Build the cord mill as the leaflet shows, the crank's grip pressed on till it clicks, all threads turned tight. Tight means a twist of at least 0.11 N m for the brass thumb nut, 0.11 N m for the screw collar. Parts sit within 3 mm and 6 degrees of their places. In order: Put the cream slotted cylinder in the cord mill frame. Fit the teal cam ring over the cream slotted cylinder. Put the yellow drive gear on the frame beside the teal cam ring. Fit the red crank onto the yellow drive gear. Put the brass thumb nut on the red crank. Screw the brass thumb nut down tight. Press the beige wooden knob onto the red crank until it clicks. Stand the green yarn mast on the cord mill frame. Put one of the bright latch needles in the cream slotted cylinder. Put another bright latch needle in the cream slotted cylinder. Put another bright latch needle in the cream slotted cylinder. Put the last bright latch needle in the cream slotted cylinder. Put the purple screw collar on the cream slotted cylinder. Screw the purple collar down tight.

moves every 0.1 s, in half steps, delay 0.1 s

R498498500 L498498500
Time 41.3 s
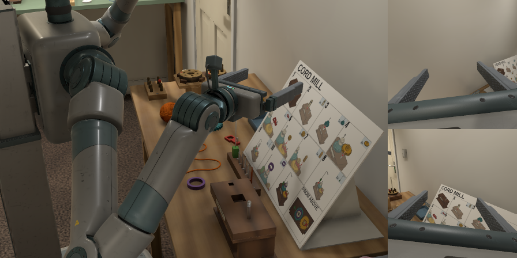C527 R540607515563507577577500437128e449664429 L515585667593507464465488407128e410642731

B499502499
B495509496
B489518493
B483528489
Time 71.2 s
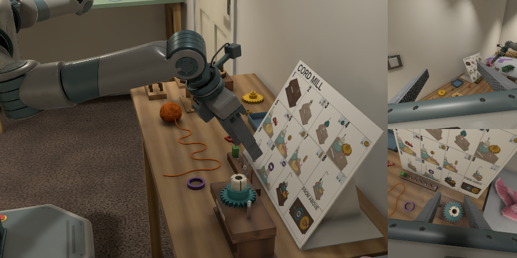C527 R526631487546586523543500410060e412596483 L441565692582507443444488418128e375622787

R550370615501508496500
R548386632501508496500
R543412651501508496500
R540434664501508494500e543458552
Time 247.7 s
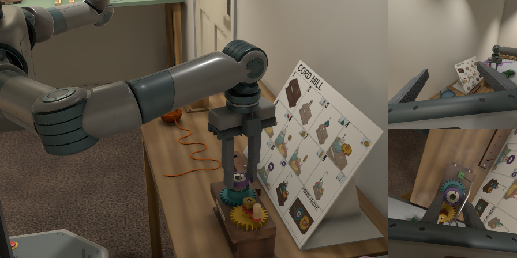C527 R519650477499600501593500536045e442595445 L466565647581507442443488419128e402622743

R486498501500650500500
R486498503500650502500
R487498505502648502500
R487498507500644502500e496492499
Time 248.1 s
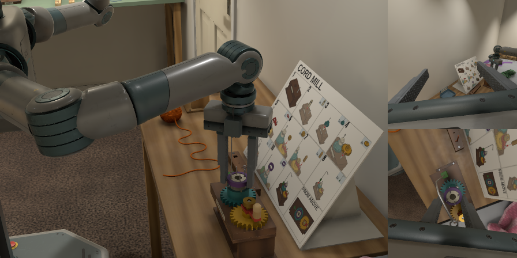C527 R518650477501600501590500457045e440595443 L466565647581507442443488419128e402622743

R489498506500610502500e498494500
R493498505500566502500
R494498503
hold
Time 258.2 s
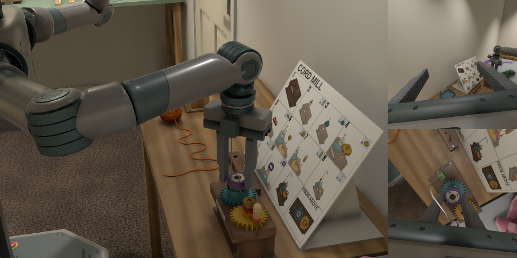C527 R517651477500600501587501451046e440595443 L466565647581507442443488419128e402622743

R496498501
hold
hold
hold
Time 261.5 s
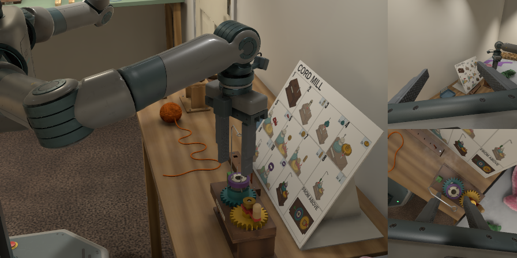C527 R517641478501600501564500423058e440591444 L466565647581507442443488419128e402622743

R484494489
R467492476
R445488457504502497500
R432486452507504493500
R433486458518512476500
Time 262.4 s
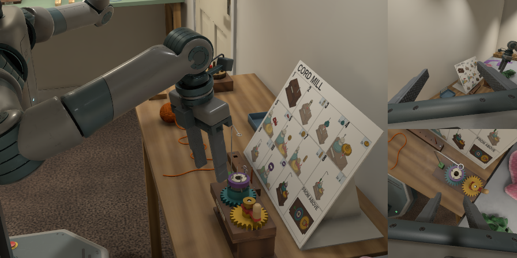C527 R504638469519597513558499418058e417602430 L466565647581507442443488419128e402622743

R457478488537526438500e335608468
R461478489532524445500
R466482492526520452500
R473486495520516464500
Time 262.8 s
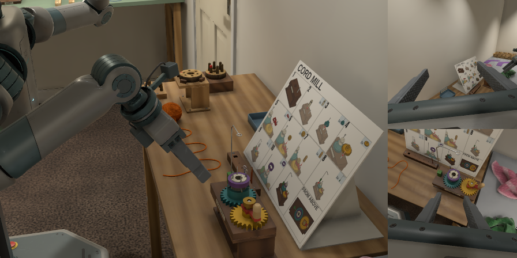C527 R497635467553581525545499410058e390618423 L466565647581507442443488419128e402623743

R479488496513510473500
R487490498507506484500
R494494499
hold
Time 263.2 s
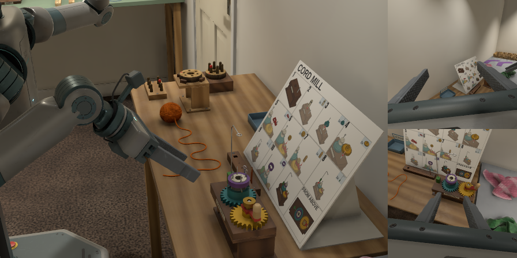C527 R493633466568568528538500407058e377628424 L466565647581507442443488419128e402623742

hold
hold
hold
hold
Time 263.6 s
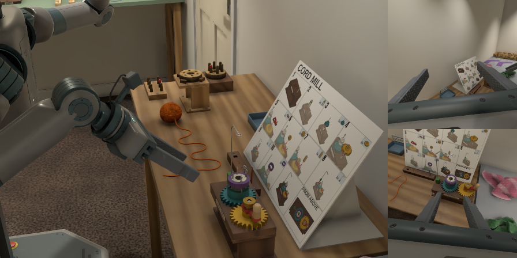C527 R493633466568567528537500407058e376628424 L466565647581507442443488419128e402623742

hold
hold
hold
hold
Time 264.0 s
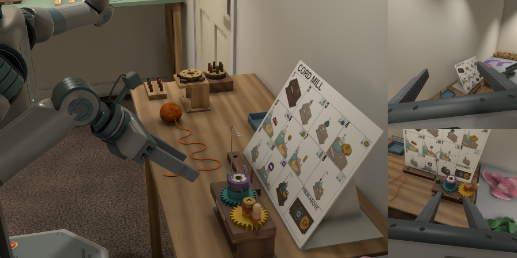C527 R493633466568567528537500407058e376628424 L466565647581507442443488419128e402623742

done
